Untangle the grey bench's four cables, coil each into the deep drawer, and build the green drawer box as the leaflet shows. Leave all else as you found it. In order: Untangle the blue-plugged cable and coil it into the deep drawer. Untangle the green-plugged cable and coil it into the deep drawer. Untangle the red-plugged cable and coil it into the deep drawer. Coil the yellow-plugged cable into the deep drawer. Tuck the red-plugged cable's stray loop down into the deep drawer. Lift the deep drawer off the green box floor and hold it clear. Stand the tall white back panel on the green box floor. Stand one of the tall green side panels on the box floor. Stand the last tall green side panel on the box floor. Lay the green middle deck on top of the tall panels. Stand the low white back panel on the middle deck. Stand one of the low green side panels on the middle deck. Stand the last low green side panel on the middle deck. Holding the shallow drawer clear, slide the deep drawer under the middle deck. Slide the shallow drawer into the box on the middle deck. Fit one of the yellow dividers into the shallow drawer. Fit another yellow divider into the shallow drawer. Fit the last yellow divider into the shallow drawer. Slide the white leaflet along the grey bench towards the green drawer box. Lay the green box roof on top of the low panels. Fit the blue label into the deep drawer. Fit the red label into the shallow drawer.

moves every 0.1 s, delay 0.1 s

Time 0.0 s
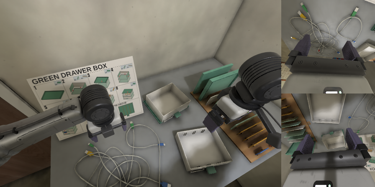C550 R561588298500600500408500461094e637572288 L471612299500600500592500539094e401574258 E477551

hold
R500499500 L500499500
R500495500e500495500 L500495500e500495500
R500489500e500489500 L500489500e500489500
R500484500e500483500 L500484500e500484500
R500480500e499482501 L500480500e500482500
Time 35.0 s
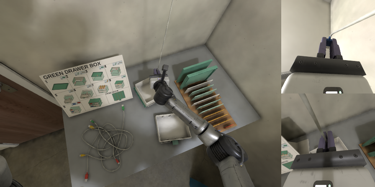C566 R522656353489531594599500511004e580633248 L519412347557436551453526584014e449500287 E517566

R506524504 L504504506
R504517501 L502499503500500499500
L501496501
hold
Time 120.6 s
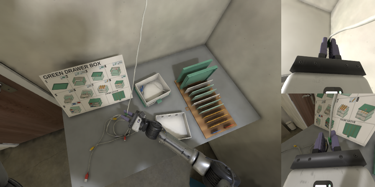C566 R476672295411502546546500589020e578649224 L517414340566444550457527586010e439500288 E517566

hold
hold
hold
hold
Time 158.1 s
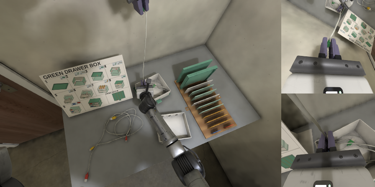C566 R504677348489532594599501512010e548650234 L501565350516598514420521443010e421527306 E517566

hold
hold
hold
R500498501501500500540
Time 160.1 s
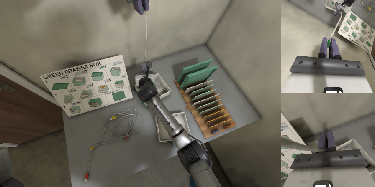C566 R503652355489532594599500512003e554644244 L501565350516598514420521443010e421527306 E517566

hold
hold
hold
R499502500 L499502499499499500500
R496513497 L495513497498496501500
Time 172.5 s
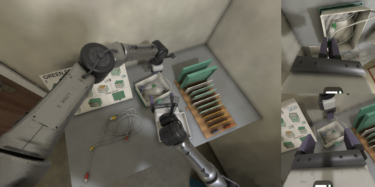C566 R524638306489532594599500512085e583652209 L521666358500600500521500402010e465583311 E517566

R499493492
hold
hold
hold
hold
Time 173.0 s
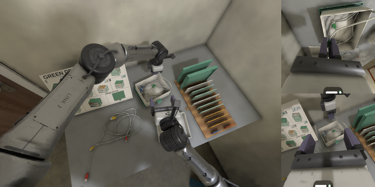C566 R524636303489532594599500512085e584653207 L521666358500600500521500402010e465584311 E517566

L495504498500496500500
L490508495500491500500
L484511492499487500500
L482513491499484500500e479502505
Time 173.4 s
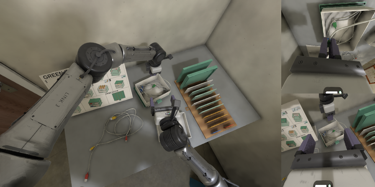C566 R524636303489532594599500512085e584653207 L518669357500600500529500404010e462584312 E517566

L480515491500483500500e476503504
L480516489500482500500
L481516488500482500500
R500500500 L483518486500484500500e481508502
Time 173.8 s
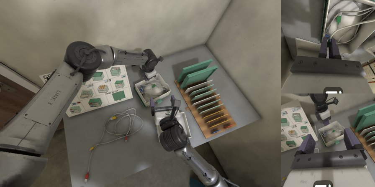C566 R524636303489532594599500512085e584652207 L509675352500600500554500416010e453585314 E517566

L486519485500486500500e482511500
L489520484500487500500e487509499
L493520485500487500500e493508498
L496520487499486500500e496513497
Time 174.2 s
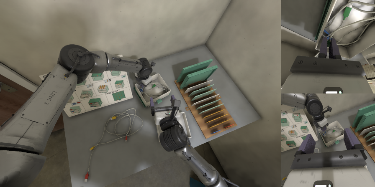C566 R524636303489532594599500512085e584653208 L504684346500600500571500429010e446588314 E517566

L499520489500485500500e498518496
L502518492500485500500
L503514494500488500500
L502510496500492500500
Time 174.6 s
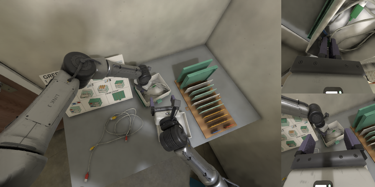C566 R524635303489532594599500512085e584652208 L504692341500600500585500447010e446595313 E517566

L501505498500496500500
L500502500500498500500
hold
hold
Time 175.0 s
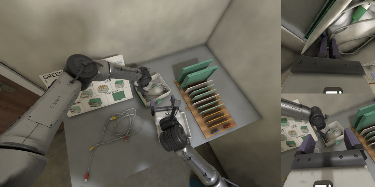C566 R524635303489532594599500512085e584652208 L504694341500600500588500452010e447597312 E517566

hold
hold
L500501500500497500500
L500501500500494500500
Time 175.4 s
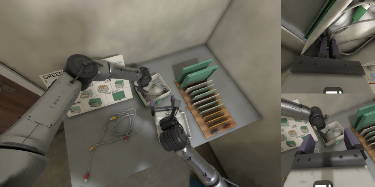C566 R524635303489532594599500512085e584652208 L504694341500600500588500452010e447597312 E517566

L500502499500492500500
L500502499500491500500
L500502500500492500500
L500501500500494500500
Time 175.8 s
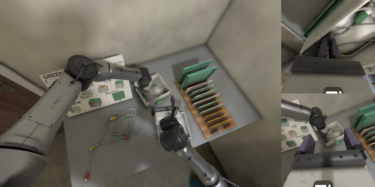C566 R524635303489532594599500512085e584652208 L504695341500600500593500463010e447597312 E517566

hold
hold
hold
L500501500500500500510
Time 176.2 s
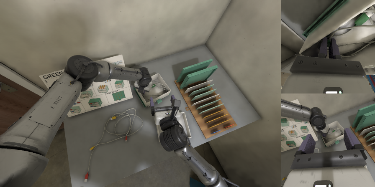C566 R524635303489532594599500512085e584652208 L504695341500600500594500467010e447598311 E517566

hold
hold
hold
hold
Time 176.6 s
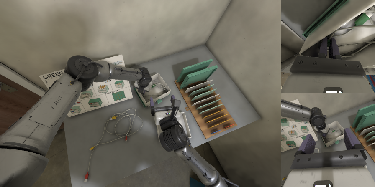C566 R524635303489532594599500512085e584652208 L504695341500600500594500467011e447598311 E517566

hold
L498497500
L499486500
L499474500e492478507
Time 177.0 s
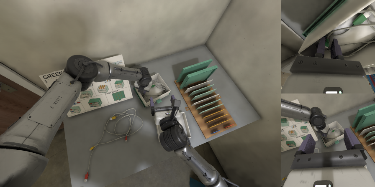C566 R524636303489532594599500512085e584653208 L504694341500600500594500467019e447597312 E517566

L499462500e489469509
L500454500e487466509
L499450500e487464508
L500449500
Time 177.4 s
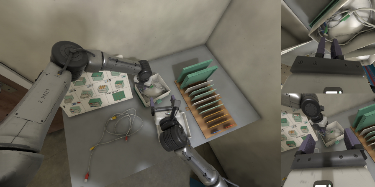C566 R524636303489532594599500512085e584653207 L504677341500600500594500467020e442586315 E517566

L500451501
L501457500
L501467500
L500479500
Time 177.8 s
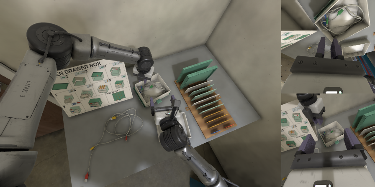C566 R524636303489532594599500512085e584653207 L504656341500600500594500467020e437572317 E517566

L500491500
L500498500
hold
hold
